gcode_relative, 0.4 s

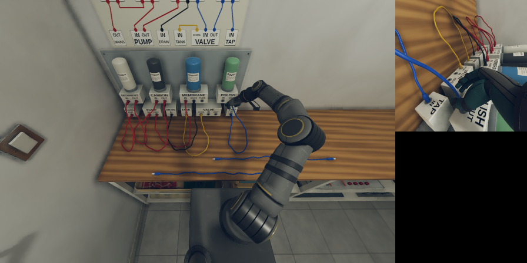R 630 -56 998, 53 -15 -84, 0 99 -17, 22, tips 13 22 104, 20 56 105, 6 57 105. Base. Head 0 52. Camera 15 158 1539, 61 0 -79, 0 -100 0

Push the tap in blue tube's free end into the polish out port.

G91 G1 X0.5 Y-0.3 Z-0.4 A0.0 B0.0 C0.0 S12.5
M100 (thumb) -0.2 5.7 0.8
M100 (index) 0.0 -4.7 0.1
M100 (middle) 0.0 -5.7 0.0
